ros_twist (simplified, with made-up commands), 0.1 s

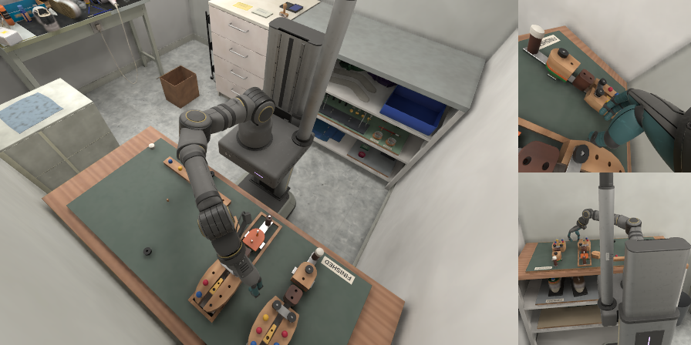R 513 321 98, 0 0 -100, 26 97 0, 33, tips 13 17 104, 18 62 105, 3 62 105. Base. Camera 630 386 773, -49 -30 -82, -59 80 7

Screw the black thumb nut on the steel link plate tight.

twist: {linear: {x: -0.004, y: -0.063, z: -0.007}, angular: {x: 0.00, y: 0.00, z: 0.00}}
gripper: {position: 0.029}
thumb: {thumb_x: 0.000, thumb_y: 0.026, thumb_z: -0.001}
index: {index_x: 0.000, index_y: -0.010, index_z: 0.000}
middle: {middle_x: 0.000, middle_y: 0.000, middle_z: 0.000}
cmd_vel: {linear: {x: 0.000, y: 0.000}, angular: {z: 0.00}}
